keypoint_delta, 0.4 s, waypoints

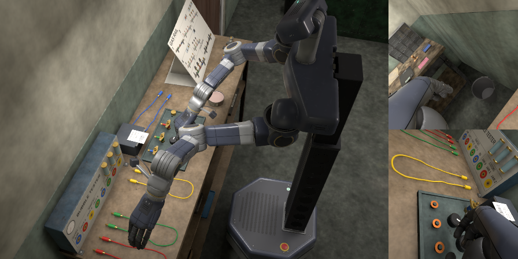R -81 1372 1067, 0 100 0, -80 1 -60, 13, tips 17 27 106, 17 67 108, 6 43 74, -10 40 66, -22 39 60. L -184 1088 509, 0 100 1, 59 -1 81, 96, tips 15 12 123, 21 -106 124, 4 -106 125, -13 -107 122, -28 -104 102. Base. Camera 1428, -3 78 63, 100 3 0

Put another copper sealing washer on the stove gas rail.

R497512493496501496503500501t501499501i500499500m500500500r500500500l501501499 L501499501 B500500500
